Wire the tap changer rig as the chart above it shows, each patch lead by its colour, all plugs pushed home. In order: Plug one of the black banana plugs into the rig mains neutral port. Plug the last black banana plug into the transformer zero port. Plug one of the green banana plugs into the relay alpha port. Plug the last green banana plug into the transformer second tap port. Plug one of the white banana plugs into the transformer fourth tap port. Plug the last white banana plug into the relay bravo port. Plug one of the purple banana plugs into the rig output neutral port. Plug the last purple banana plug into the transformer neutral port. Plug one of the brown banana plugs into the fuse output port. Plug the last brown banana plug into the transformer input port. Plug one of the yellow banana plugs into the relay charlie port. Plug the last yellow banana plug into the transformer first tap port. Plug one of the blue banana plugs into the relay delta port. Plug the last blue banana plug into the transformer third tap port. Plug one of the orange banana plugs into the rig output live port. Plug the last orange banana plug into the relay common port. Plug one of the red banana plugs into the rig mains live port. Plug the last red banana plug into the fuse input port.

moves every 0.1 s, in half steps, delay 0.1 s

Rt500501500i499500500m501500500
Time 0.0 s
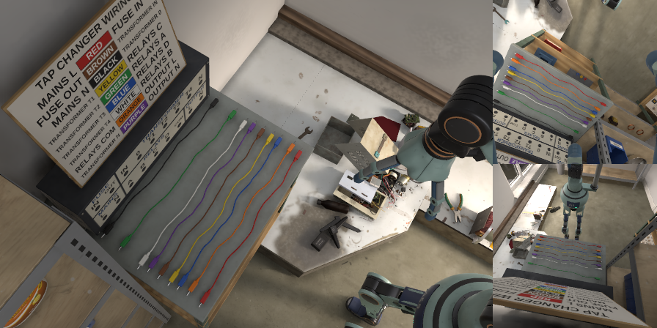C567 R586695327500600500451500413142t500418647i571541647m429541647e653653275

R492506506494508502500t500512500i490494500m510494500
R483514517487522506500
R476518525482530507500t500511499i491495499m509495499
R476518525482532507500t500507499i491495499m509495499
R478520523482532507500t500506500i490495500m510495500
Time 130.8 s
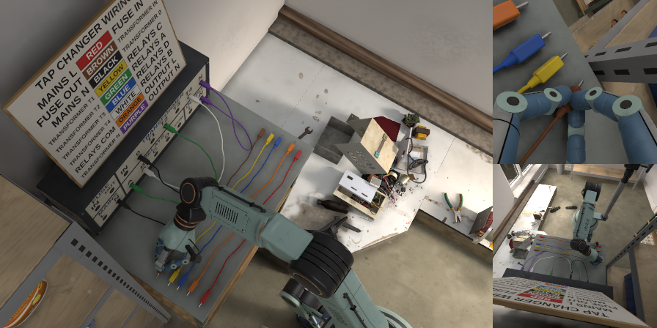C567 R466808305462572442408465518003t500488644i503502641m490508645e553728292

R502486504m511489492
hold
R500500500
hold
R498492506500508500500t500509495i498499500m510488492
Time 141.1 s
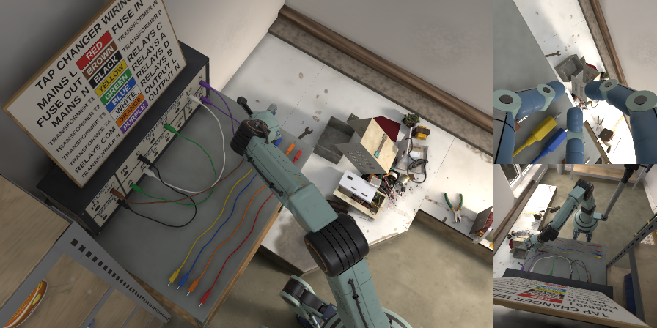C567 R538802412531572562593465494024t500480647i517510646m483510647e561729302

R471516457
R477514464
R484516475500500500500
R488514480
R486508479m498500501
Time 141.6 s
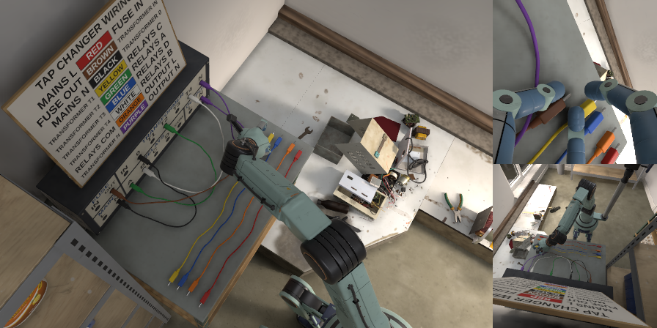C567 R532808402531572562593465494023t500480647i517510646m484510646e559728298

R484502475
R484500478
R495502491m499500500
R505502504t500499500
hold
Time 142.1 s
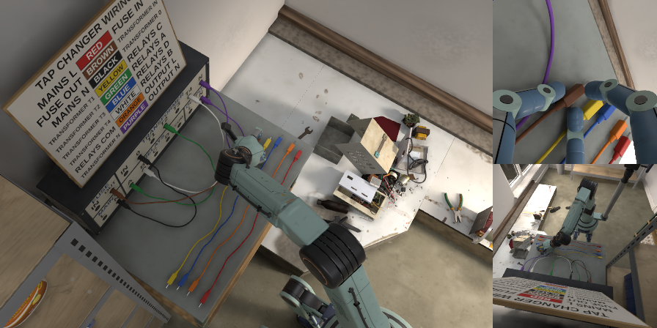C567 R528809397531572563593465494024t500480647i517510646m483510647e559727296

hold
hold
R500506503
R501508506t500504500i496498500m504497500
R501508506t500503501
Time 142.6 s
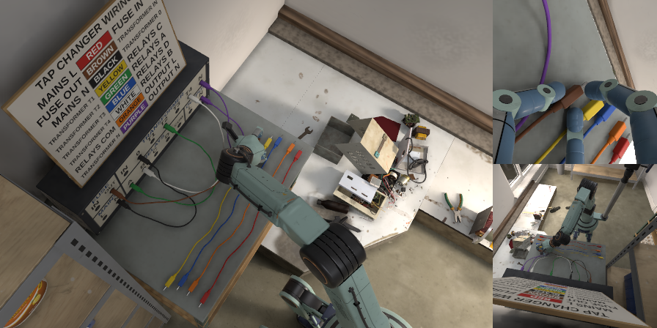C567 R529809398531572562594465494024t500481646i517510646m483510647e559727297

Rt500503501i496498500m504497500
Rt500503501i496498500m504497500
Rt500499501i499499500m501499500
Rt500506497i491495495m509494495
Rt500512494i483490490m517489489
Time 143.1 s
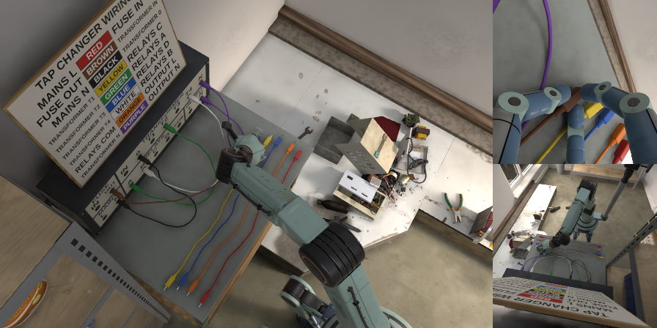C567 R529810398531572562594465494013t500487646i512507647m487509647e558727297

Rt500516492i481489487m521486486
hold
R500494500i487492491
R501484498i488493492m518486487
R500472497t500511494i493496496m515488490
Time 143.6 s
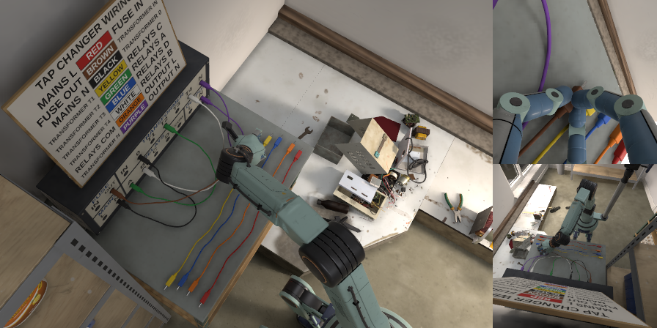C567 R529810398531572562593465494003t500489645i503502641m490509646e559727297

R497466495t500508496i497498499m512490493
R498480496i498499499m511491493
R500494497i498499499
Rt500507496m511491493
Rt500507497i499499500m510491494
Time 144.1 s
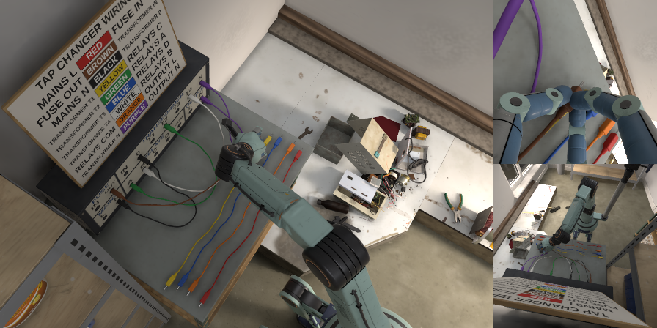C567 R529804397531572562593465494003t500488646i503502641m490509646e560726295

hold
R507500495t500507497m509491494
R523502477500496500500t500507497i499500500
R541502458502492501500t500506497m508492495
R549502437502488501500i500500501
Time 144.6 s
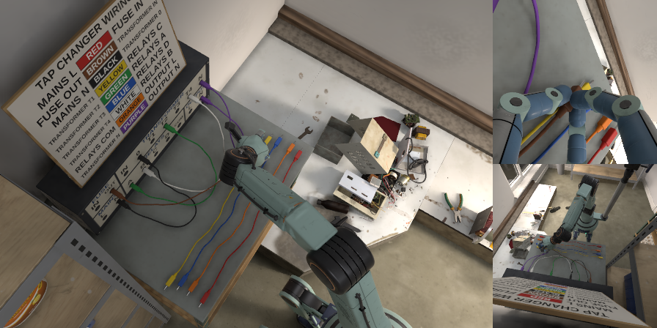C567 R532804394529572563594465496003t500488646i503502642m490509647e562724293

R550502423500484500500i501501501m507493495
R546498412500478500500
R533492406500474500500i499499499m508492495
R507480407500472500500t500507497i498498499m509492495
R479470413502470501500i497498498m509491494
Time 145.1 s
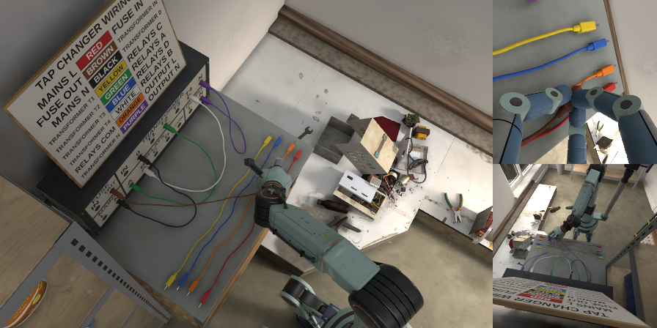C567 R543803371516571569593465514004t500488646i504502642m490509646e578713273

R458462421502470501500
R442456434500472500500m508492495
R427450453500472500500i498499499
R417450473500472500500
R413450485500474500500
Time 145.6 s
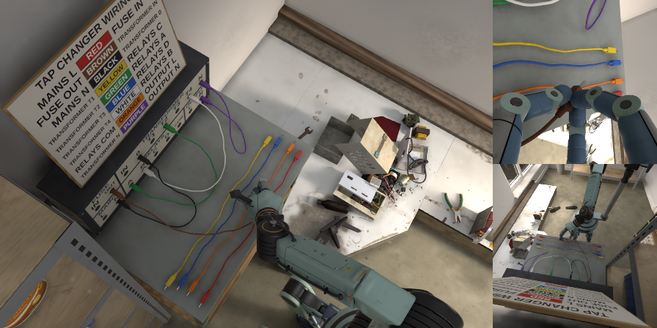C567 R528791353495569572585465539004t500488646i504502642m490509647e593710261

R409452492502474501500t500506497m508493495
R405454494503470502500
R405462494502468501500i499499499m507493495
R404470493502466501500
R404478493503464502500
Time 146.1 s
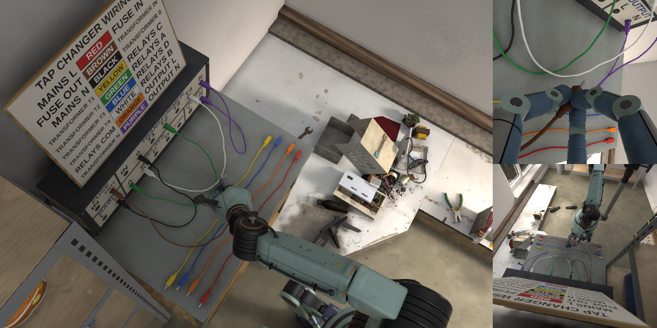C567 R502780351476568569572465560004t500488646i504502642m490509647e590710265

R404486493503462502500
R407492493503462502500i497498499m508492495
R408494494503462502500t500507497i497498498m509492495
R408494494503462502500
R411496497503462502500
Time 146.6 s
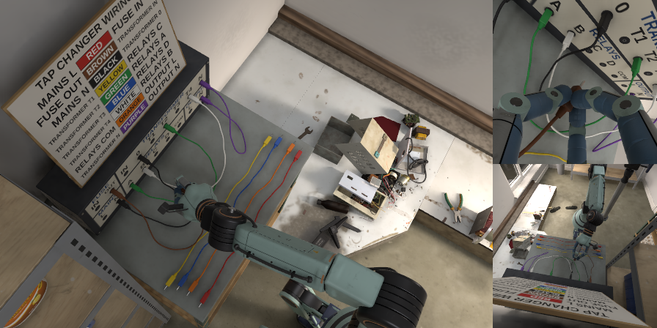C567 R475776349453566558548463580004t500488646i504502642m490509647e580712271

R413498501503464502500t500506497i498499499m508493495
R421504510502468501500m507493495
R432510518502474501500i499499499
R450510522500482503500t500505498m507493496
R468508518500488503500
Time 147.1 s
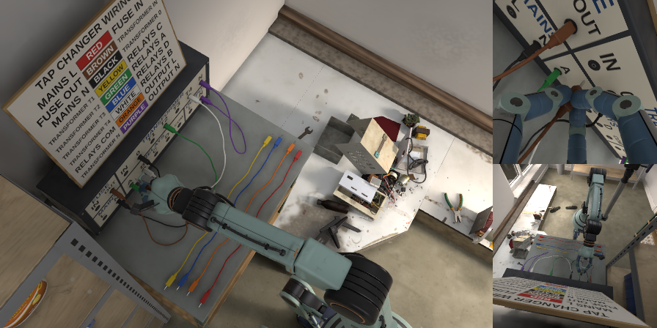C567 R454777350438565544523462589004t500488646i504502642m490509647e567717278

R484504510t500504498i500500501m505494497
Ri501501501m504495497
Rt500504498
hold
R502502501
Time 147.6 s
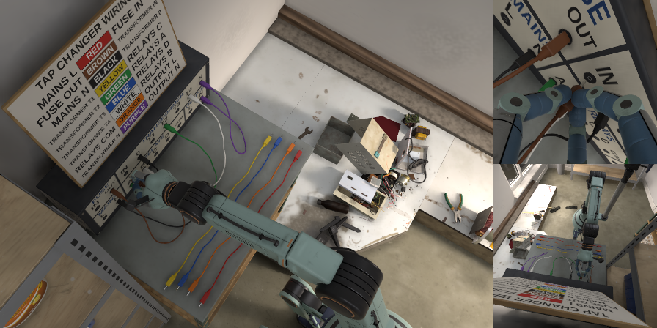C567 R451778352436564542520462590005t500488646i505503643m490509647e563719281

R500502503502500501500i499499499
R499500504503502502500
R498500506i498499499
R496500505
R495500503m505494497
